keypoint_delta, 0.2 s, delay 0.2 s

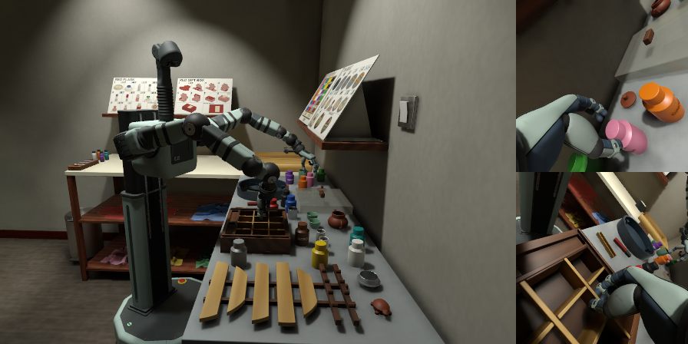R 16 433 1033, -5 99 -14, -4 14 99, 1, tips 13 32 105, 19 46 104, 3 45 102, -9 34 56. L 288 394 1605, 14 99 -9, -84 17 52, 43, tips 13 -11 104, 20 -67 105, 5 -67 106, -8 -34 56. Base. Camera 1282, 0 25 97, 100 -1 0

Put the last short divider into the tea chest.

R501481500500499496499500505t500498500i500503500m500502500r500500500 L501517499513498493488503509t500493500i500508500m500509500r501500500 B500500500
